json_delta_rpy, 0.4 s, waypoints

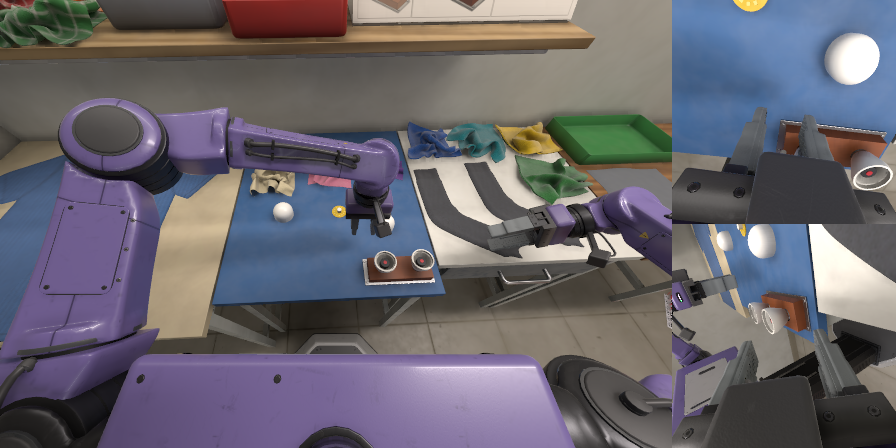R 369 -364 117, 0 87 -50, 0 -50 -87, 60. L 412 -69 90, -1 0 -100, 0 -100 0, 36. Base. Head 0 57. Camera 120 0 566, 54 0 -84, 0 -100 0

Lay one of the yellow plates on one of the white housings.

{"right": {"position": {"x": -0.1, "y": -0.1, "z": -0.4}}, "left": {"position": {"x": 115.2, "y": 57.6, "z": -45.9}, "rotation": {"roll": 0.1, "pitch": -0.2, "yaw": 0.0}}, "head": {"pan": 0.1, "tilt": 0.0}}
